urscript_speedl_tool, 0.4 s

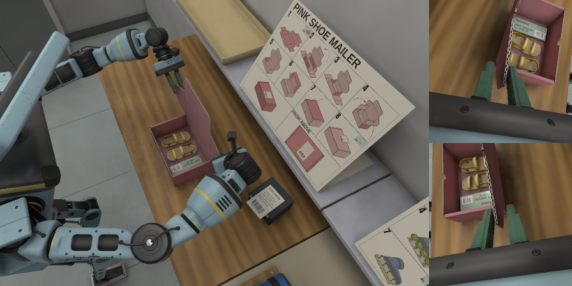R 15 895 532, -32 72 62, 89 1 45, 20. L -145 893 841, 35 72 -60, -85 -2 -53, 20. Base. Camera 1905, 0 84 55, 100 0 0

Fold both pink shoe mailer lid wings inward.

speedl(in_tool([0.001, 0.000, 0.009, -0.02, 0.00, 0.02]), a=5) # right
rq_move(255) # right
speedl(in_tool([0.001, 0.001, 0.010, 0.01, -0.01, -0.01]), a=5) # left
rq_move(254) # left
set_base([0.000, 0.000, 0.000])
